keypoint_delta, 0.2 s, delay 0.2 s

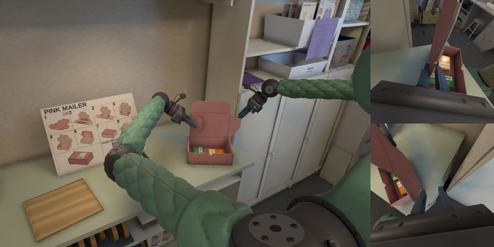R 311 607 1194, -55 82 16, 30 2 95, 30. L 72 636 1140, 82 57 -1, 1 -2 -100, 15. Base. Camera 782, 2 49 87, 100 -4 0

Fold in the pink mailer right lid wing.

R492525499501501501501500501 L500500500501501505501500496 B500500500
